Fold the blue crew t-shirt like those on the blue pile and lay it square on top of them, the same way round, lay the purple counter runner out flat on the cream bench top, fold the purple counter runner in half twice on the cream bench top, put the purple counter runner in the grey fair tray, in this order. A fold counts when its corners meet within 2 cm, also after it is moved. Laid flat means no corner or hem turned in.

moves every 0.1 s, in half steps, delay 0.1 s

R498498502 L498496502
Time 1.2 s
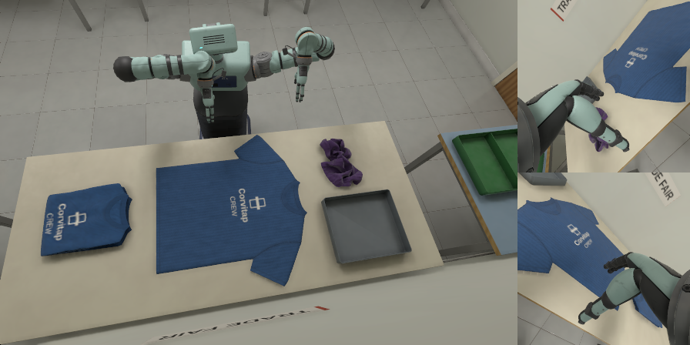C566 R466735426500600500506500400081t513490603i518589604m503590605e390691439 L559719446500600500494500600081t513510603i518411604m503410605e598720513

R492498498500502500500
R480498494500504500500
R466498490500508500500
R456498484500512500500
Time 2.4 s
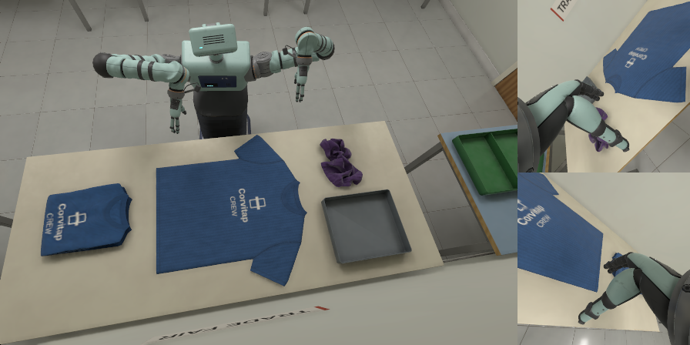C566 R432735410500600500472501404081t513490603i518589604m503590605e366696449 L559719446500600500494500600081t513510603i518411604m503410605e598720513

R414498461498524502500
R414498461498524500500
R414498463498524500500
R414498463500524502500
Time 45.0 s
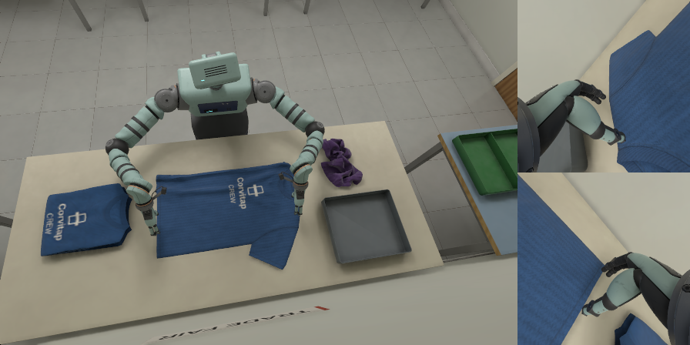C566 R412780309500600501515501401067t512499605i518579606m503579606e366758388 L562780332500600501485499599068t513501604i518420605m503421605e585760420

R502546484 L504546484
R502544492 L502546492
R500538498 L502540500
R500530502 L500528502
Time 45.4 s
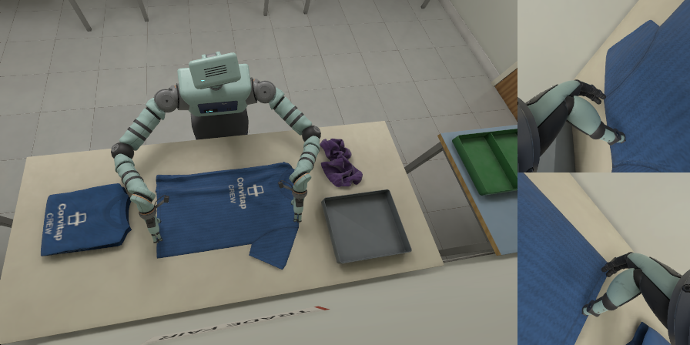C566 R413789305500600500515501401067t512499605i518579606m503579606e368762388 L562789328500600500485500599068t513501604i518420605m503421605e584764419

R498518504 L500518502
R498510504 L500510504
R500506502 L500506504
R500504502 L500504502
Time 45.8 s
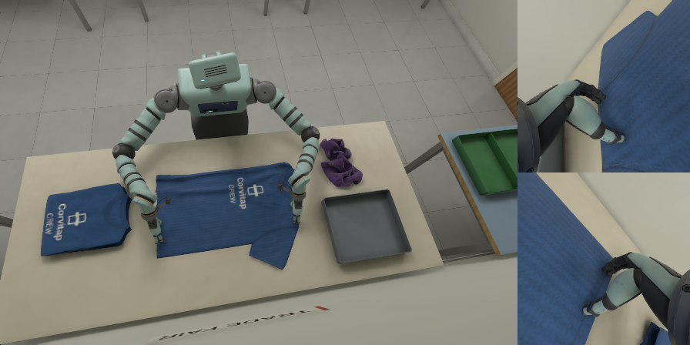C566 R413795305500600500515500401067t512499605i518579606m503579606e368765389 L562795328500600500485500599068t513501604i518420605m503421605e584767420

R500504502 L500504502
R500504502i500499500 L500504502
R500504502t501506501i500495501m500498500 L500502502
Rt501512501i499492501m500496500 L500502502
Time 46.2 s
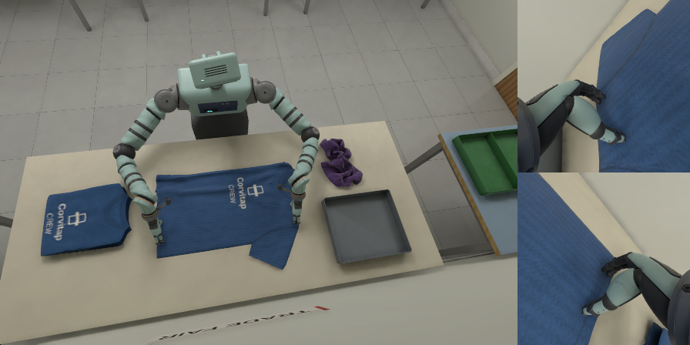C566 R413796305500600500515500401067t512499605i518579606m503579606e368766389 L562796328500600500485500599068t513501604i518420605m504420605e583767420

Rt501512501
R500504502 Li499500500
Rt500504500m500498500
Rt500500499i500500499m500499500 Lt500501500i499501500
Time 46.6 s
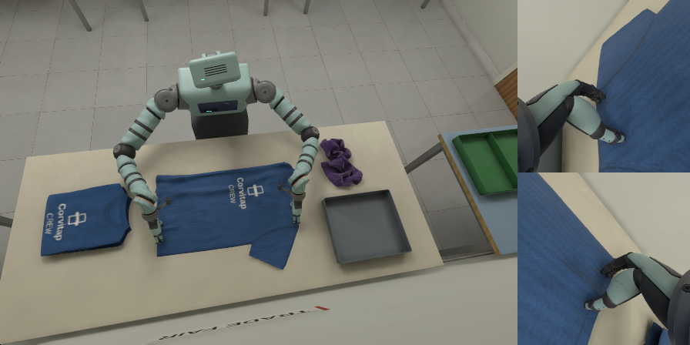C566 R413796305500600500515500401055t513507606i517573606m503576605e368766389 L562796328500600499485501599068t513501604i518420605m504420605e583767420

Rt500498499
Li500501500
Ri500499500m500498500
hold
Lt500498500i500502500m500502500
R500502504t500499500i501501500m500499500 L498502504t500490501i500506501m500504500
R498502506t500498500m501500500 L498502506t501479500i500513501m500507500
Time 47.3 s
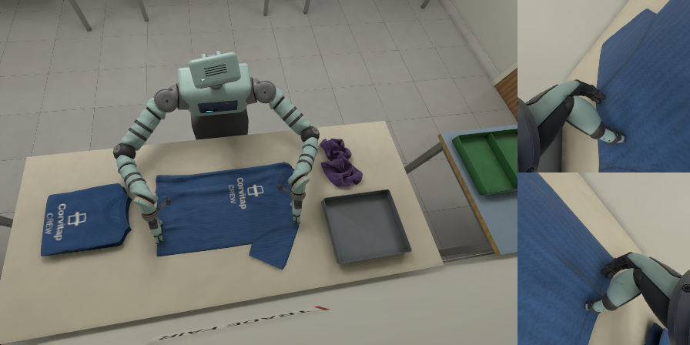C566 R413796305500600500515500401056t512506605i517573606m503575605e368766389 L562796328500600499485501599067t513501604i518421605m504421605e583767420

R498502508i500502500m500501501 L500502506t502466496i500522499m500512499
Ri500501500m500500501 L500502506t503464493i500524497m500513499
R500502506t501508500i500493500m500496500 L500504506t502471490i500522494m500516497
R498502506t501521498i500485499m500491499 L500502506t501485494m500513499
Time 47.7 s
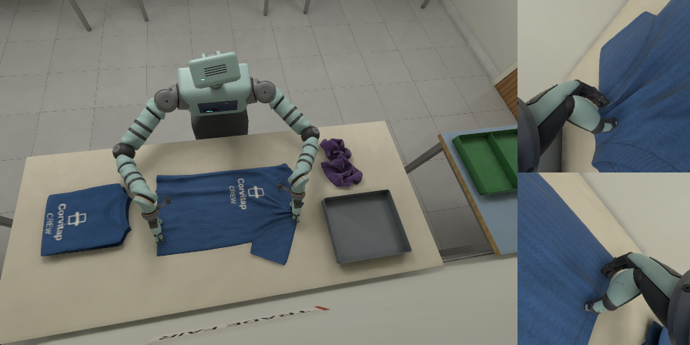C566 R413796306500600500515500401058t512505605i518575606m503576605e367766389 L562796329500600500485500599015t514467601i518444604m504435604e584768421

R498502508t502533493i499478497m500487498 L500500508t500502500i500502499m500504500
Rt503535489i499476495m500484497 L500498508t499514504i500495502m500498502e496508500
R498502506t502521493m500486498 L500498506t498526505i500485503m500489502
R498500506t500506498i500492498 L500500506t498518504i500491502m500496502
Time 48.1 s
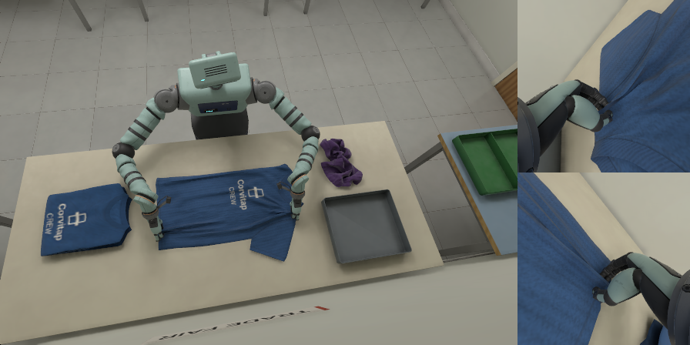C566 R412796307500600500515500401007t515537599i517552603m504559603e366766390 L562796330500600500485500599014t514470601i518445604m504441604e584768422

R498498506t499496502i500499500m500500501 L500500506t499518502i500488501m500493501
R500498506t499487504i500505502m500504502 L500502506t499510501i500494501m500498501
R500498506t499480504i501511502m500508502 L500502506i500495501
R500498506t499484504i501508502m500505502 L500502508t500498500i500502500m500503500
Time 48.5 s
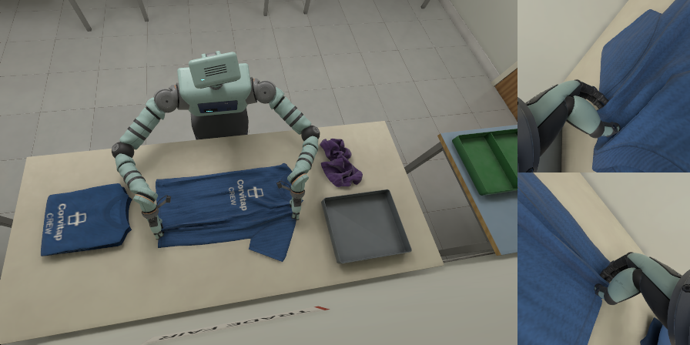C566 R412796308500600500515500401014t514529602i517554604m503557604e365766391 L562796331500600500485500599042t512489605i518434605m504434605e585768423

R500500506t499488502i501507501m500504502 Lt501490499i500505499m500502499
Rt499495501i500502501m500500501 L500504506t502476495i499514497m500507498
R500502504m500499501 L498502506t503467489i499520495m500510497
R500502506t500503500i500498500m500497500 L498502506t504468487i499520494m500512497
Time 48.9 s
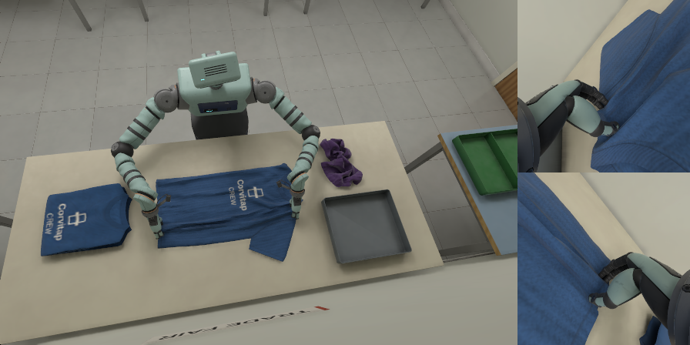C566 R412796309500600500515500401032t513517605i518561605m503561605e365766391 L562796332500600500485500599029t513480604i518440605m504437604e585768423

R498502508t501510499i500495499m500498499 L500500506t503479491i500515495m500510498
R498502508t502523494i500486496m500493498 L500498508i500514495m500507498
R498502506t504533486i499479492m500489496 L498498508t502484493i500515495m500506499
R498500506t503529486i499480493m500489497 Lt502484492i499517494m500507499
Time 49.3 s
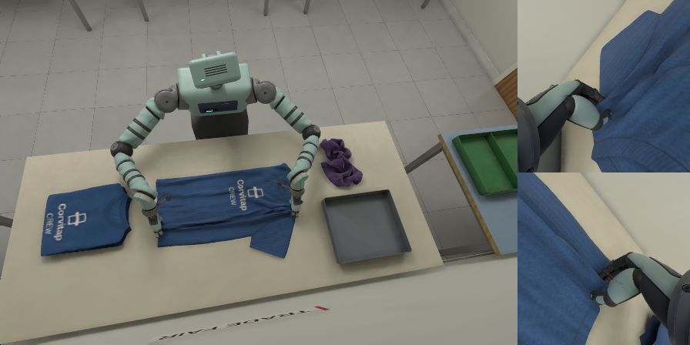C566 R412796310500600500515500401010t514531602i518552603m503556604e364766392 L561796333500600500485500599001t515461599i518448603m503448602e586768424

Rt503521489m500492497 L500500506
R500496506i499484494 L500500508t502482491i499518493m500508498
R500498506t503522488i499483493m501492498 L500500508m501508497
R500498506t503523488i500482493m501491498 L500500508t502480490i499520492m501509497
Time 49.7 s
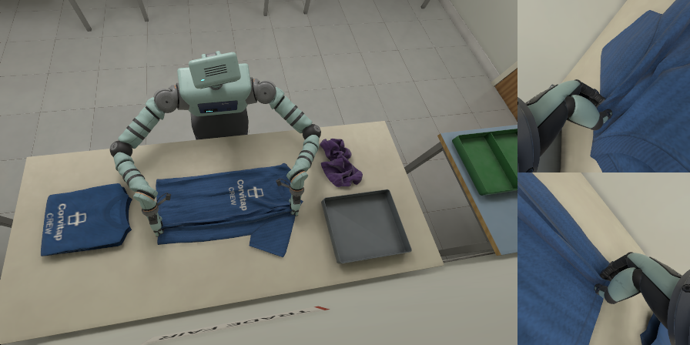C566 R412796311500600500515500401003t513535601i516550603m503551603e363766392 L561796334500600500485500599000t515462600i518449604m503450604e586768425

R500498506i502481492 L500500508t502478488i498521491m501510496
R498498506t504525487i503481492m500491497 Lt501478487
R498498506t504525486i501480491m500490496 L498502506t501476486i494521490m500511495
R500498506t504526486 L498502508
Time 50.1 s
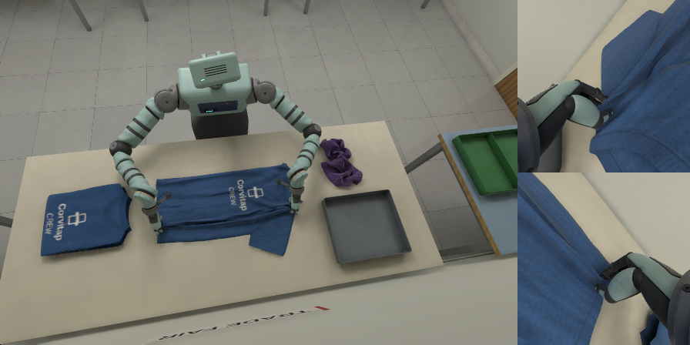C566 R412796311500600500515500401003t513535602i516550604m504551604e363765393 L561796335500600499485500599000t517462601i522449605m504450605e587768425

Ri501479491m501490496 L500502506
Rt503526485m501489495 Li496522490m500511495
Rt503527485i498479490 Lt501476486
Ri498479490
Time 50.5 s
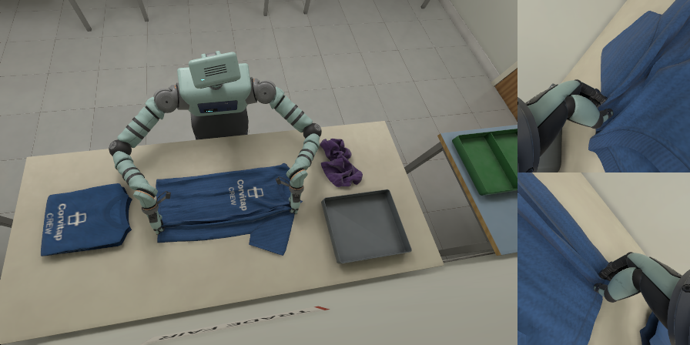C566 R411796312500600500515500401002t515535602i519550605m504550604e363765393 L561796336500600499485501599000t516462601i519449605m504451605e587768426

Li497523489
Ri498478490m500488495
Rt503527484
Rt504528484i500478489
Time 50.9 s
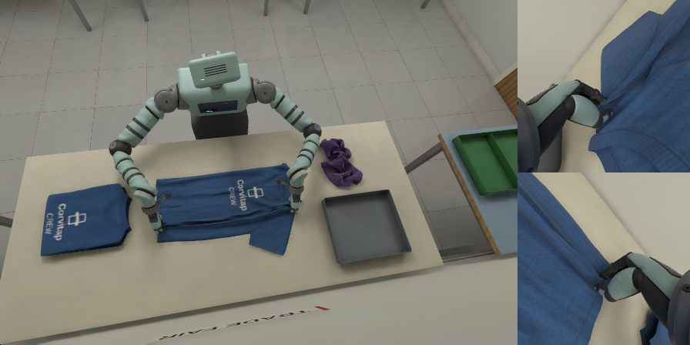C566 R412796312500600500515500401002t514535603i518549605m503550605e363765393 L561796336500600499485501599000t516462601i519449605m504451605e587768426

Ri498478489
hold
Rt503529483i499477489m501488494
R498496506 L500498506
R498490510 L500492512
R496482518 L498484518t502475485
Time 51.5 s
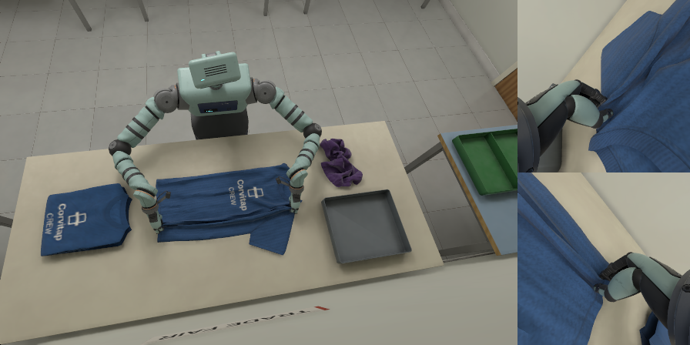C566 R411795313500600500515500401002t514534603i518549605m505549605e362765393 L561796337500600500485500599000t516462601i519449605m504451605e588768426

R496472526 L498472526
R496466532 L496464532m500511495
R494462534 L496462534i497524489
R494460536 L496462536
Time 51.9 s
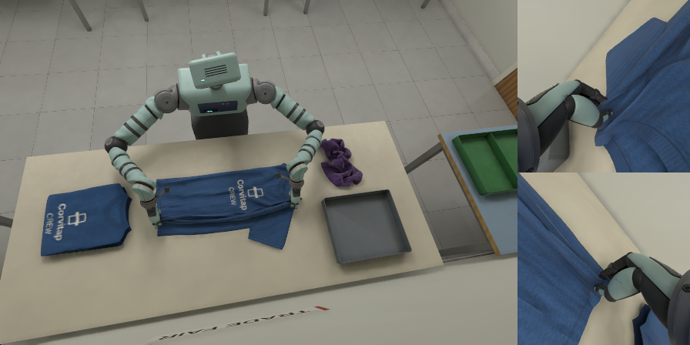C566 R411790318500600500515500401002t514534603i518549605m505549605e359762395 L560790342500600500485500599000t516462602i519449605m504451605e590765429

R494460536 L496462536
R494462536e486484512 L496462536
R494462536 L496460536i499524488m500511494
R494462536 L496460536
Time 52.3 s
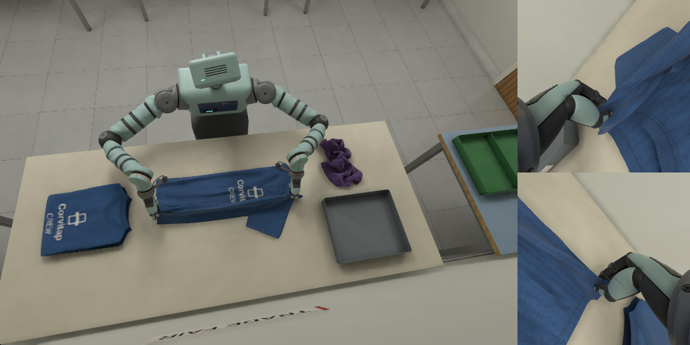C566 R409781327500600500515500401002t514534603i518549605m505549605e353756400 L559781350500600500485500599000t515462602i517449606m505452605e594758434

R494460536 L496462536
R494460536 L496462534
R494460536 L496460534
R494460536 L496460536
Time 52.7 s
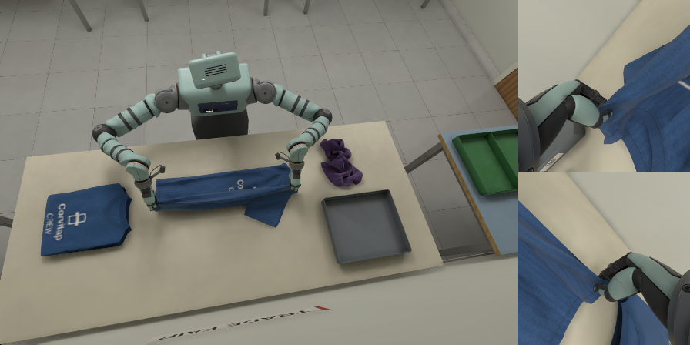C566 R408774333500600500515500401002t514534603i518549605m505549605e350750403 L558774357500600500485500599000t515462602i517449606m505452605e597753437

R494462536 L496460536
R494462536 L496460536
R494460536 L496460536
R494460536 L496462536
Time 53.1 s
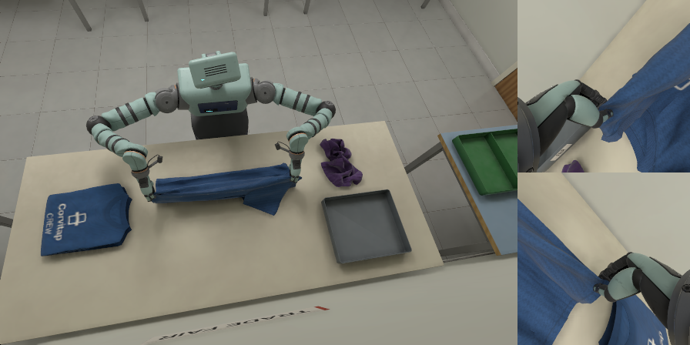C566 R407766341500600500515500401002t514534603i518549605m505549605e346743408 L557766364500600500485501599000t515462602i517449606m505452605e599746442

R494460536 L496462536
R494462536 L496460536e504478516
R494462536 L496460536
R492460536 L496462536
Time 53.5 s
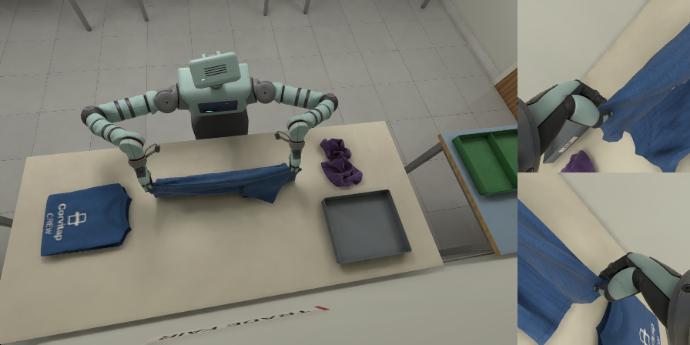C566 R405757349500600500515500401002t514534603i518549605m505549605e343732415 L556757373500600500485500599000t515462602i518449606m505452605e600737448

R492460536 L496460536
R492462536 L496460536
R492462536 L496460536
R492460536 L496462536
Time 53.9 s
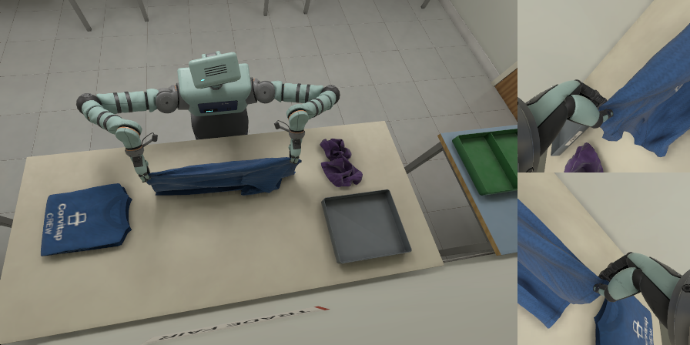C566 R404748357500600500515500401002t514534603i518549605m505549605e343722425 L555749380500600500485500599000t515462602i518449606m505452605e600730454

R492460538 L498462536
R492464536 L498464534
R494466532 L498466532
R494474524 L498474524
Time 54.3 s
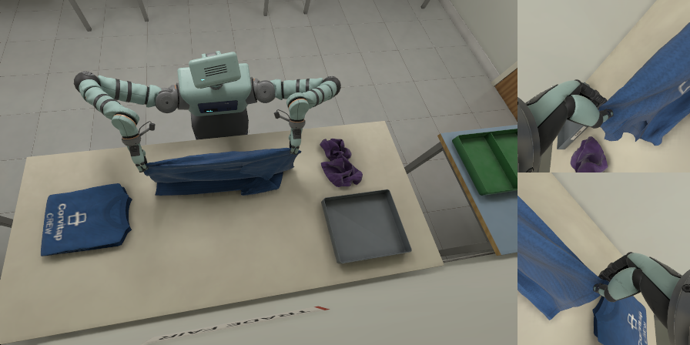C566 R403741363500600500515500401002t514534603i518549605m505549605e345710436 L554742387500600500485500599000t515462602i518449606m505452605e600725459

R494482518 L498482516
R496488510 L498488510
hold
hold
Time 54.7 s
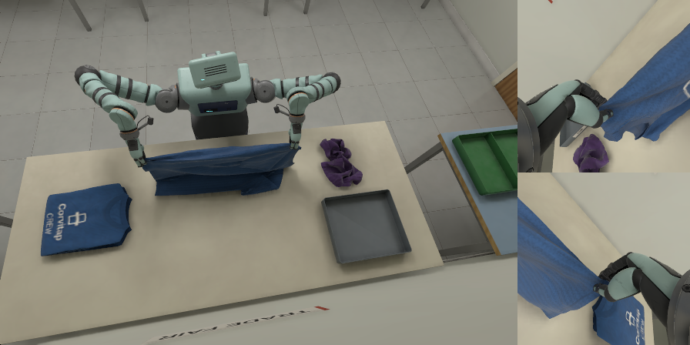C566 R402738366500600500515500401002t514534603i518549605m505549605e346706441 L553739390500600500485500599000t515462602i518449606m505452605e599722462

hold
R498498504
hold
hold
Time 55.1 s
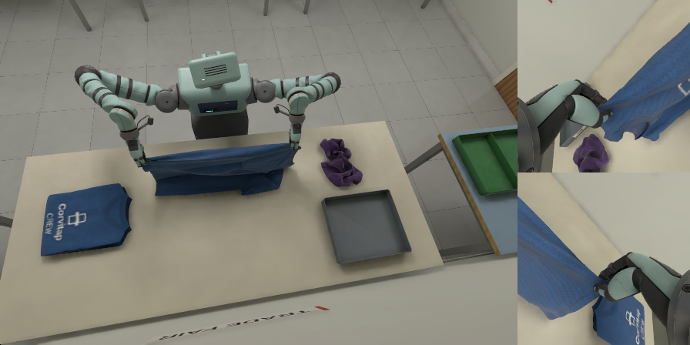C566 R402738366500600500515500401002t514534603i518549605m505549605e346706441 L553739390500600500485500599000t515462602i518449606m505452605e599722462

hold
hold
hold
hold
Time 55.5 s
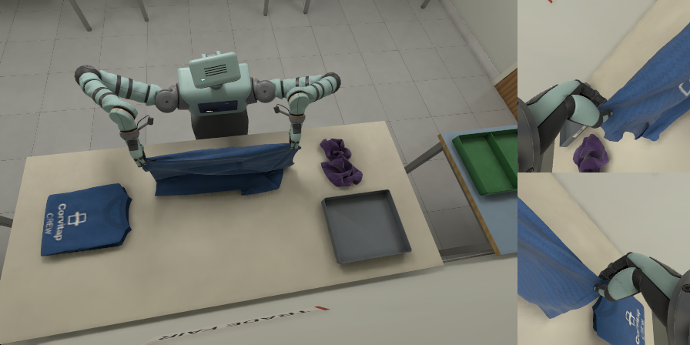C566 R402738366500600500515500401002t514534603i518549605m505549605e346706441 L553739389500600500485500599000t515462602i518449606m505452605e599722462

hold
hold
hold
hold
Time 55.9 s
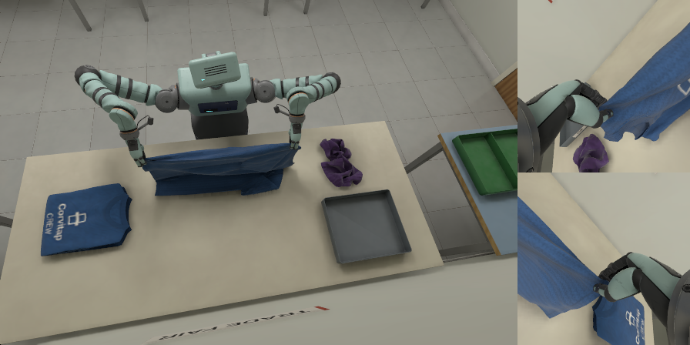C566 R402738366500600500515500401002t514534603i518549605m505549605e346706441 L553739389500600500485500599000t515462602i518449606m505452605e599722462

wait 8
R498494504 L502492504
R500492504 L502484504
R500488504 L500478504
R498486504 L500476504
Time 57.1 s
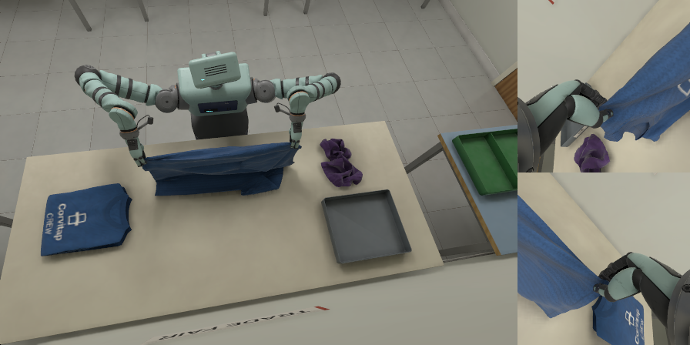C566 R403737366500600500515500401002t514534603i518549605m505549605e346706441 L553736390500600500485500599000t515462602i517449606m505452605e599722461

R498486504 L500472502
R498486504 L500472504
R498484504 L500474504
R500484504 L500474504
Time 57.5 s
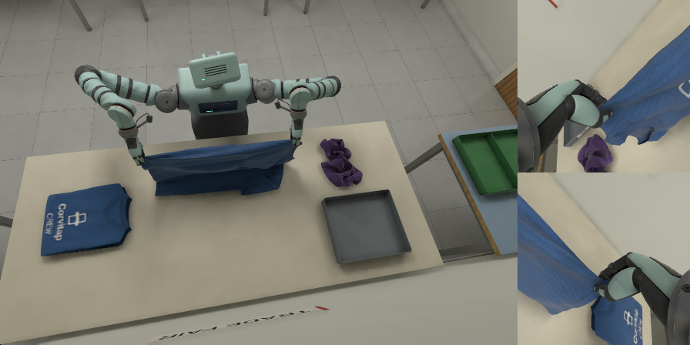C566 R402735366500600500515500401002t514534603i518549605m505549605e346706441 L553732390500600500485500599000t515462602i517449606m505452605e599722458

R500488504 L500476504
R498490504 L500482504
L500490502
hold
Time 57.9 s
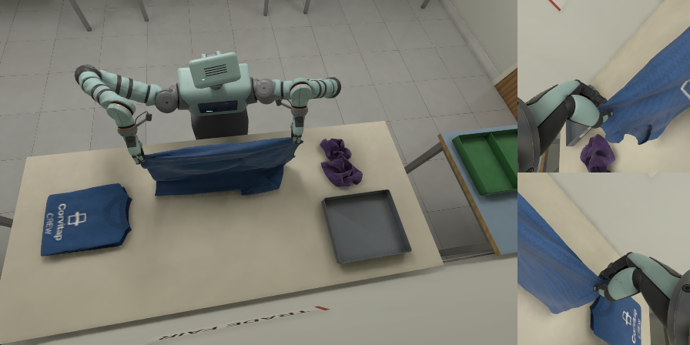C566 R403733367500600500515500401002t514534603i518549605m505549605e347705441 L553728390500600500485500599000t515462602i517449606m505452605e599722455

hold
hold
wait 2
R498498504
hold
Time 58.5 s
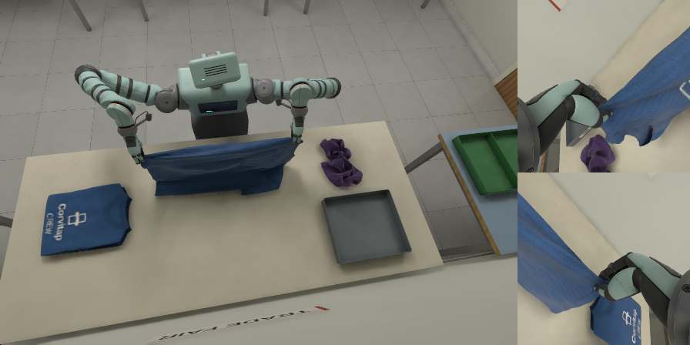C566 R403733367500600500515500401002t514534603i518549605m505549605e347705441 L553728390500600500485500599000t515462602i517449606m505452605e599722455

hold
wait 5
R498502498 L502502500
R500506492 L502510494
R502514484 L502520488
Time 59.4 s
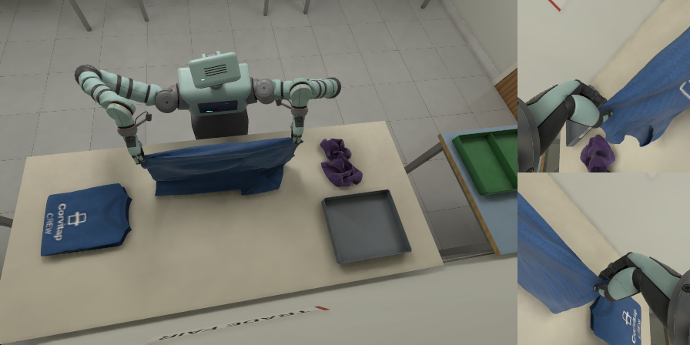C566 R402734366500600500515500401002t514534603i518549605m505549605e347706440 L554728390500600500485500599000t515462602i517449606m505452605e599722455

R502520478 L502528484
R502522476500500500500 L504532480
R502522476502500500500 L504532480500500500500e504526482
R502522476502500500500 L504530478502500500500e502526476
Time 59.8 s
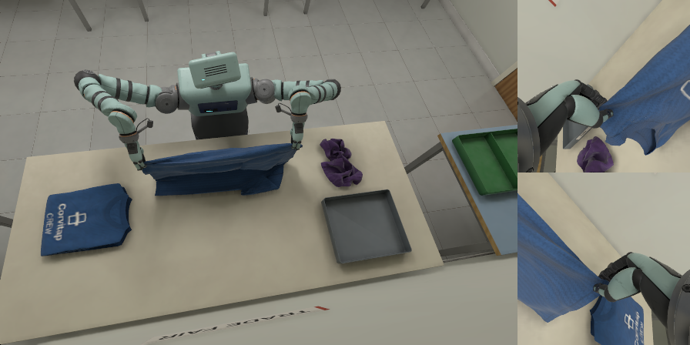C566 R403738361500600501515501401002t514534603i518549605m505549605e347708435 L554734386500600500485500599000t515462602i517449606m505452605e599724455

R502522476502500500500 L504528476504500500500e502524474
R502524476504500500500 L504526476504500500500
R504522478 L504526476502500500500
R504524478502500500500 L504528474504500500500
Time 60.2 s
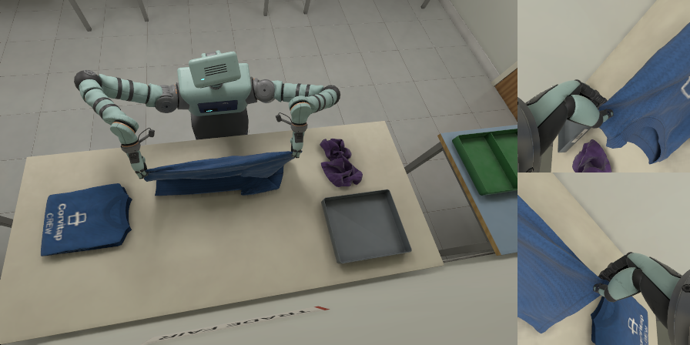C566 R404744355499600504515504401002t514534603i518549605m505549605e351702432 L555742379500600503485497599000t515462602i517449606m505452605e599730449

R502524476504500500500 L504526472504500502500
R502524474504500500500 L504526472504500502500
R502522476502500500500 L504526474
R502522478502500500500 L502526476502500500500
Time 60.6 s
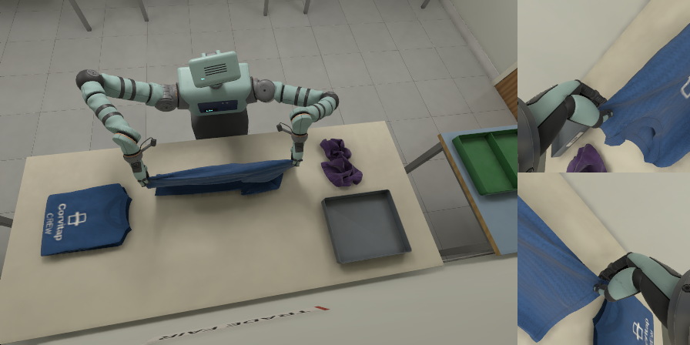C566 R405750349499600507515507401002t514534603i518549605m505549605e356698428 L556748374499600506485494599000t515462602i517449606m505452605e599734444

R502522478504500500500 L504526476504500500500
R502524476 L504526474504500500500
R504524476502500500500e524500470 L504526474504500500500
R504522476504500500500t503530483e518508466 L504526474504500500500
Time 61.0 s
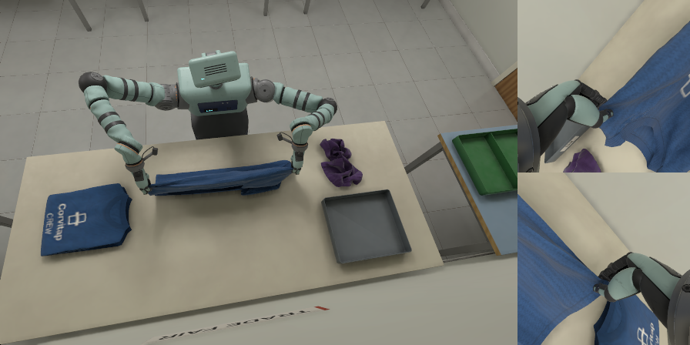C566 R406756343499600510515510402002t514534603i518549605m505549605e362696422 L557756367498600510485490598000t515462602i517449606m505452605e597740438

R502522476e514514464 L504526474
R502522476502500500500e512512466 L502524474502500500500
R502522480502500500500e514514466 L502524476504500500500
R502516484502500500500e514508474 L504518482
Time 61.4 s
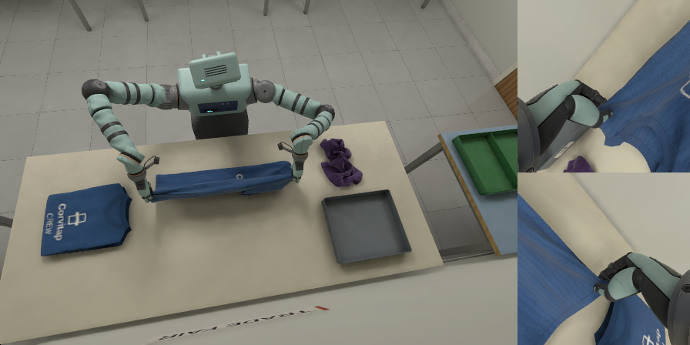C566 R407761338498599512515513402002t514534603i518549605m505549605e364698416 L558761361498599512485488598000t515462602i517449606m505452605e596744434

R500510490m499488494e514506480 L502512488
R500502496500500500500e510502488 L500504496500500500500
hold
hold
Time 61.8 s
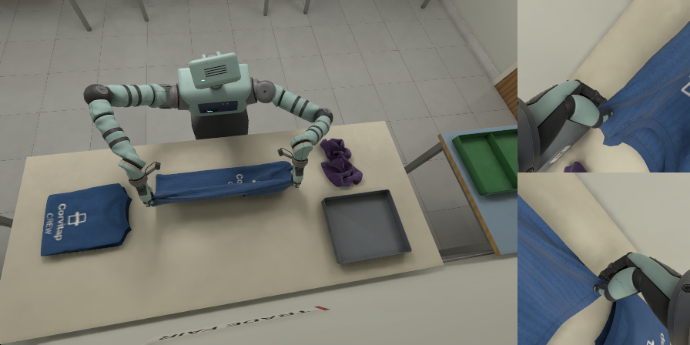C566 R407765335498599514515514402002t514534603i518549605m503549605e366700413 L558765358498599514485486598000t515462602i517449606m505452605e595747432

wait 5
L500496502
hold
hold
hold
